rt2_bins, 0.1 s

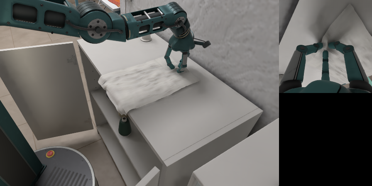R 551 438 816, 0 0 -100, -53 -85 0, 20, tips 0 -17 152, 16 9 152, -16 9 152. Camera 570 -262 1287, -19 72 -67, 97 26 1

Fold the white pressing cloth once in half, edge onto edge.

0 128 128 128 128 128 128 234 128 129 128 127 128 128 129 128 128
